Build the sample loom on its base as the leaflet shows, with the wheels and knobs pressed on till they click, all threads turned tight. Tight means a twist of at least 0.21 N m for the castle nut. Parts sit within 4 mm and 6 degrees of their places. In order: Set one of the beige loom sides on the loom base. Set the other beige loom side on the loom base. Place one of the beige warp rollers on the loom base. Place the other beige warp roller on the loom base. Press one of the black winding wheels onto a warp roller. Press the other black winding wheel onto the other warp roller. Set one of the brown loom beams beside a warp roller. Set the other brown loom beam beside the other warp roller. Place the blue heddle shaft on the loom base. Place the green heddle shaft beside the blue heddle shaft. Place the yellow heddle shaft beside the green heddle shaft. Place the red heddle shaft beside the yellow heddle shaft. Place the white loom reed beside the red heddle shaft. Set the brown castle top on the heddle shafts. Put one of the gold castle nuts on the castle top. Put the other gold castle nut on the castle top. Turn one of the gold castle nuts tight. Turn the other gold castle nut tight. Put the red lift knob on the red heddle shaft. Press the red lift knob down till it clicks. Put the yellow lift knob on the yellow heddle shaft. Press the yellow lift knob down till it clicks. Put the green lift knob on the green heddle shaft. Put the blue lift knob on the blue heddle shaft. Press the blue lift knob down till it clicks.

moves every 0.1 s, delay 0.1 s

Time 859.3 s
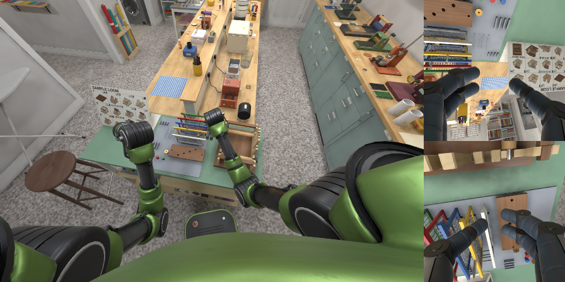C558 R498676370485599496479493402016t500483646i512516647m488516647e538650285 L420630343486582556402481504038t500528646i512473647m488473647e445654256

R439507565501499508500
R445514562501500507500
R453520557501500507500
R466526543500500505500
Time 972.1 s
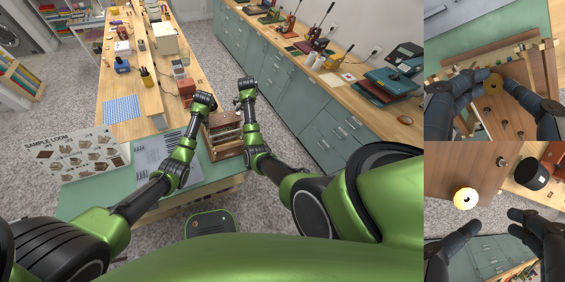C558 R544662417482581556433448553033t500475645i512525647m488525647e548635314 L492669391499600497510503599017t500518645i512486646m488483647e464632295

R499489504511544526500
R498489501508544527500
R498492498506545527500
R497494495502545527500
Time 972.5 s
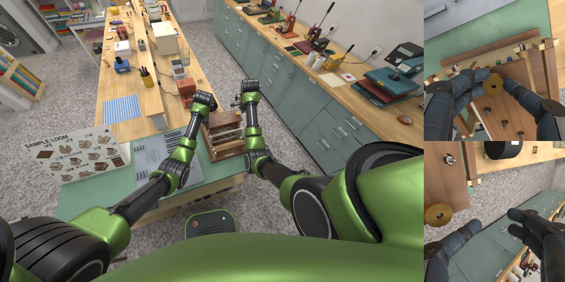C558 R544659419491569572478428566033t500475645i512525647m488525647e550638310 L492669391499600497510503599017t500518645i512486646m488483647e464632295

R497497493498545527500
R496500491494544527500
R496503491491544526500
R496505491487543525500
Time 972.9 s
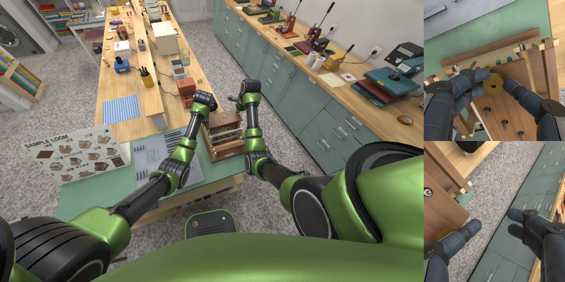C558 R544658418506570571531430565033t500475645i512525647m488525647e550639309 L492669391499600497510503599017t500518645i512486646m488483647e464632295

R496506491483542525500
R496505491479541525500
R496505489476540524500
R496502488474539523500
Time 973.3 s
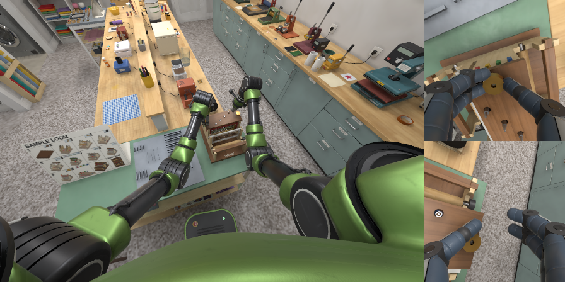C558 R543661415515584553573455552033t500475645i512525647m488525647e551636313 L492669391499600497510503599017t500518645i512486646m488483647e464632295

R496500486472538522500
R498497484471535520500
R499496484471531518500
R500500486475523513500
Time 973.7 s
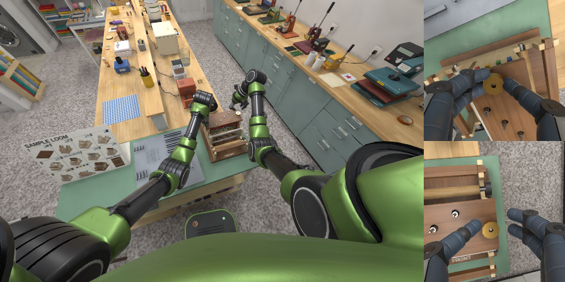C558 R542661411509597521595486526033t500475645i512525647m488525647e553630319 L492669391499600497510503599017t500518645i512486646m488483647e464632295

R500504490482515509500
R500505493489508505500
hold
hold
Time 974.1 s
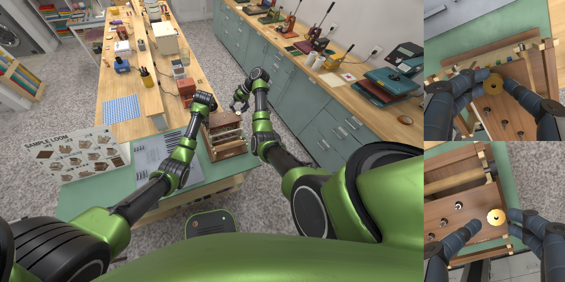C558 R542662407501600502599499512033t500475645i512525647m488525647e555626324 L492668391499600497510503599017t500518645i512486646m488483647e464632295

R499500498
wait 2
R499504499500495500500 L499501499t500492497i500506498m500508497
R499509499500490500500 L499501499502496499500t500501500i500501500m500501500
R498515499500490500500 L499502498502479499500t500502500i500499500m500499500
